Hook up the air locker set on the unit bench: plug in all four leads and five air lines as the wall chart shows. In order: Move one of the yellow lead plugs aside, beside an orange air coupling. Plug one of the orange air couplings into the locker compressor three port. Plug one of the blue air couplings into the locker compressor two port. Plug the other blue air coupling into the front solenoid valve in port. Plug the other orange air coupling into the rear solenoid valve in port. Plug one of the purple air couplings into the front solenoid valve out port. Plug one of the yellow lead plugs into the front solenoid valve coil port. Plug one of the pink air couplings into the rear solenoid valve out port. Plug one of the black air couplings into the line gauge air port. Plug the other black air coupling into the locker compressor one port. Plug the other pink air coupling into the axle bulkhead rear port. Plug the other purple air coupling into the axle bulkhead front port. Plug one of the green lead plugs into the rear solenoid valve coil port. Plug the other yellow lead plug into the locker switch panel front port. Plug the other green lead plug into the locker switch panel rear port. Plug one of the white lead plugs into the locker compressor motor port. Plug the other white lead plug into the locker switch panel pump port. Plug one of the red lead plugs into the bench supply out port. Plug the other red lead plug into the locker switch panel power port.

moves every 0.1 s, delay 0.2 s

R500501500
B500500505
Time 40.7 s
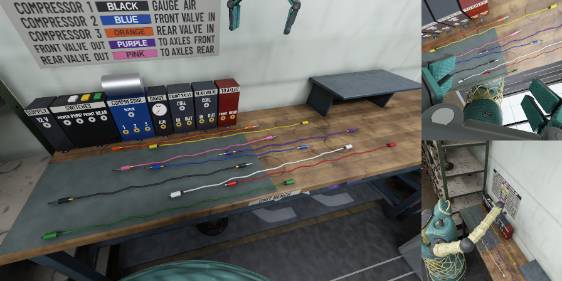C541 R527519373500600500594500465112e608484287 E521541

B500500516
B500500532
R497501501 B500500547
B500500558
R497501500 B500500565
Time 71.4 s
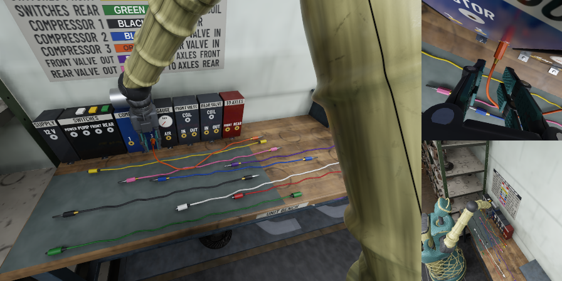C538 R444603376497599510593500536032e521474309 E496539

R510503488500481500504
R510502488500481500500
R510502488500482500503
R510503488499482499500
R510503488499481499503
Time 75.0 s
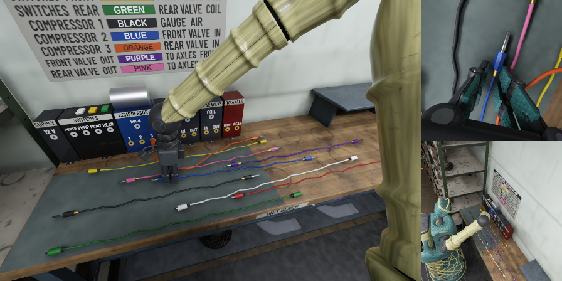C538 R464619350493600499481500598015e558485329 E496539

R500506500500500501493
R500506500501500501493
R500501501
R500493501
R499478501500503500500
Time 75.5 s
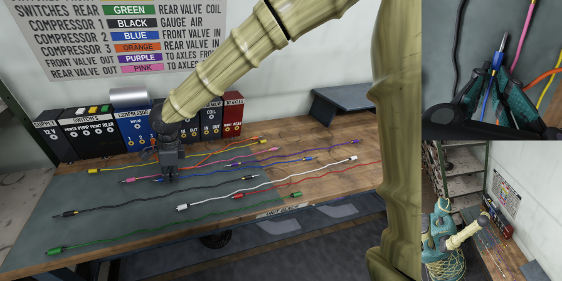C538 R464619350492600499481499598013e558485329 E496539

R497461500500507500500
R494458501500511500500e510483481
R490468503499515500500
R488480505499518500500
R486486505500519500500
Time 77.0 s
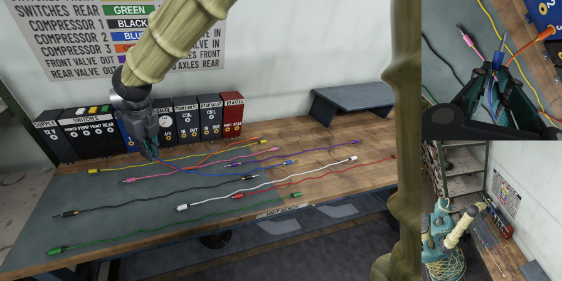C538 R448595356494600505562500579013e539469307 E496539

R487502505500518500500e476498488
R487504506501519500500e475499489
R487506507501519500500e474501490
R487509508500519500500e476504494
R488515511500517501500e483510507
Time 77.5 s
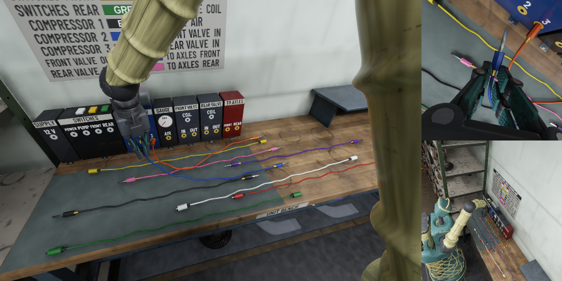C538 R442596358496600507584500555013e526469301 E496539

R490524514500514501500e485513514
R493527514500511500500e483513512
R495523510501506500500e489511511
R498515506501503500500e498507510
hold
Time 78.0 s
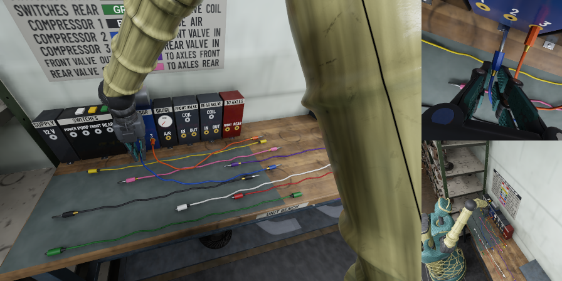C538 R435605364498600508596500528013e514475305 E496539

hold
hold
hold
hold
R499502504499500500500
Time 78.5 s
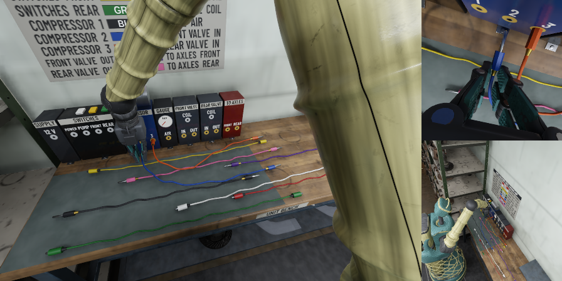C538 R435609366498600509597500526013e513477308 E496539

R497502509
R496501513
R496501513
R496501513
R496501514
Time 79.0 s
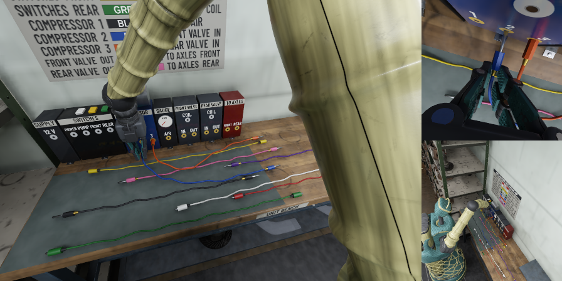C538 R434609370498600508597500526013e513479310 E496539

R496501515
R496501517502500500500
R496502519503500501500e501505506
R496502520504500501500e504505507
R497502516504500501500e503501503
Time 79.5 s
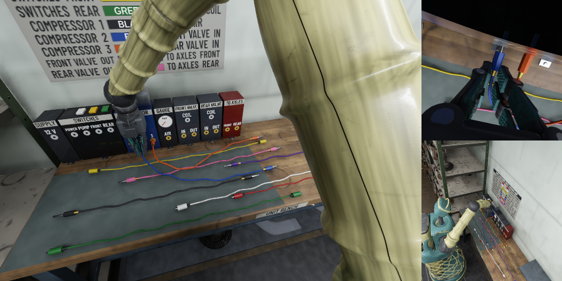C538 R432609376499600507597500526013e512482315 E496539

Re500499499
hold
hold
R499501508502500501500
R500501504501500501513
R500501503
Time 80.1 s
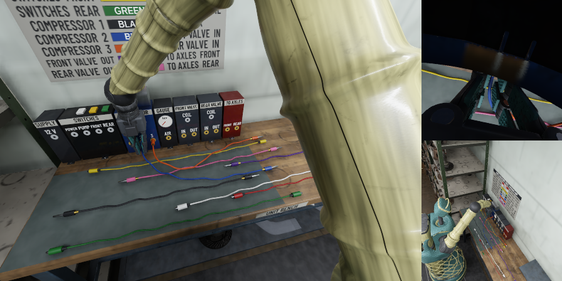C538 R431609378499600507597499526013e513484318 E496539

hold
hold
R500500498499501500500
R501494494499502500500
R505488490500504500500
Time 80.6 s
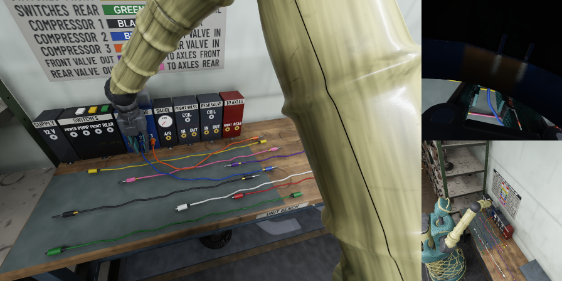C538 R432609378498600508597500526026e514483317 E496539

R519484485500509500503
R534485484500515500505
R545491487500518500500
R551499492500519500503e522480479
R553503494500519500500e522482482
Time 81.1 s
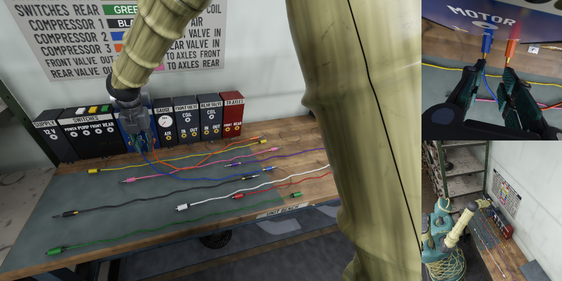C538 R440602372499600508599500511031e518475308 E496539

R553503494499519499504e520484481
R554502493499519499500e518485480
R554502493500519499503e517485480
R554502494500519499500
R554503494500519499503
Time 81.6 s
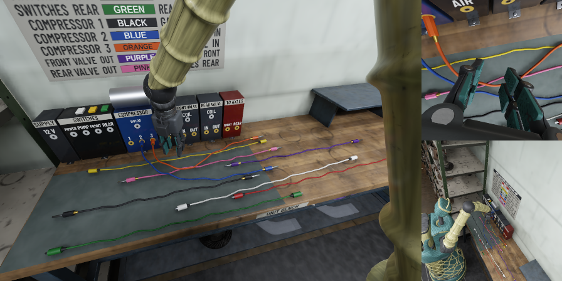C538 R469602368502600508597500475038e529466298 E496539

R552502494500519500500
R552502493500519499504
R553503493500519499500e514492484
R552502494500519499503e515493486
R553502494500519499500
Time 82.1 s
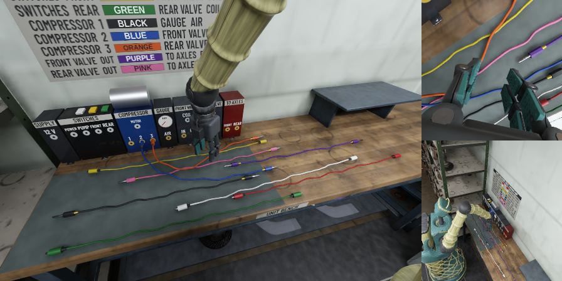C538 R495603366504600507584501445047e537460289 E496539

R553502493500519499503
R553502493500519499500
R551503494500519499500
R546508495499519499500e507498497
R537512496500518499500e503501502
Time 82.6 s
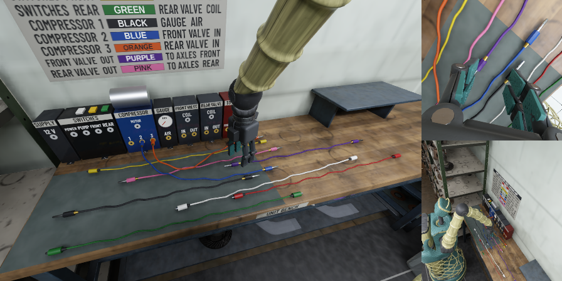C538 R527604362506600505556501417053e545457283 E496539

R522514498500514499500
R509513499500509499503
R502508500500504499500
hold
hold
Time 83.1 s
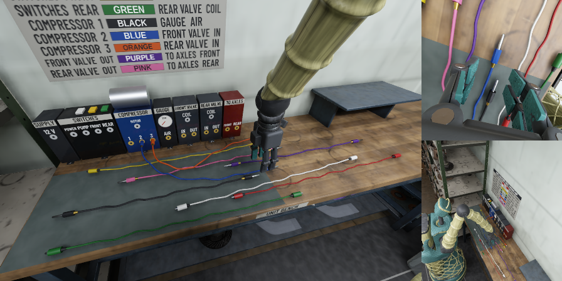C538 R544609360508600503530500404057e546458285 E496539

R500501500
R499501500
hold
R499501500
hold
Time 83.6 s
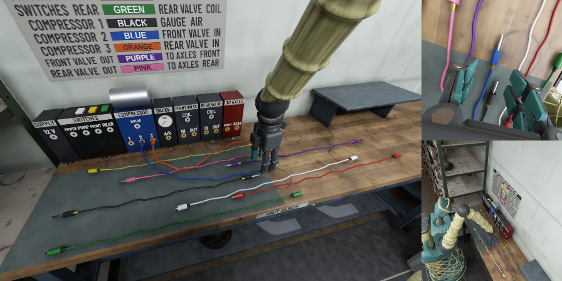C538 R544610360508600503529500404056e545458286 E496539

hold
hold
R505505502500500500467
R510508503500501500500
R512510504
R511508504
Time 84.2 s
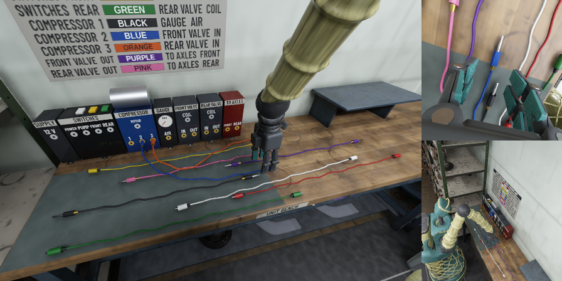C538 R545611361508600502529500404052e545458287 E496539

R506505502
R502504500500500499500
R500512499
R500519500
R500515501
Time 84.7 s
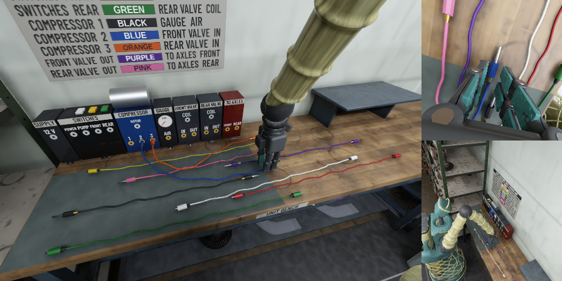C538 R549614362509600502528500404023e547460291 E496539

R499506500
R494502497
R489502496
R486502496
R486502496
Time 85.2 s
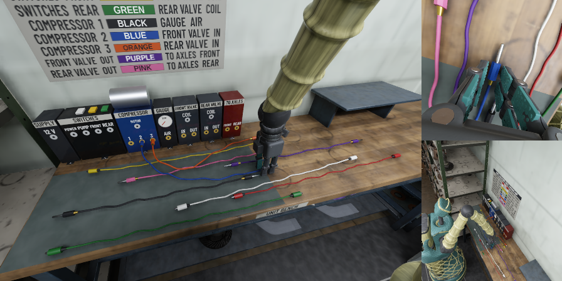C538 R548619362509600502528500404023e545462295 E496539

R493504498
R500507500
R502507501
R502507501500500500490
R502507501500500499490
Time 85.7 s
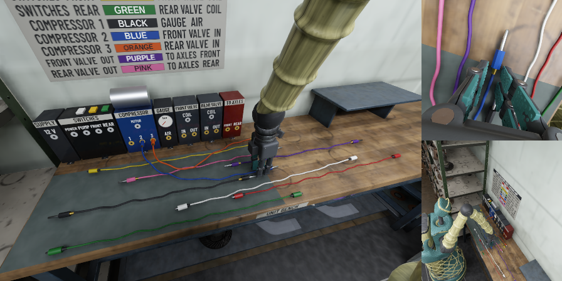C538 R544619361509600502528500404023e542462294 E496539

R502507500500500499490
R502506500500500499493
R502506500500500499493
R502506500500500499493
hold
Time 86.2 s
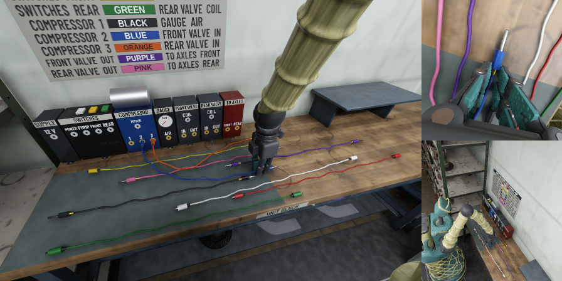C538 R544619360508600502528500404014e543462294 E496539

hold
R502498500
R501488500500499499500e503493485
R498471500500497499500e508486472
R494458501500494500500
R486458502500489500500
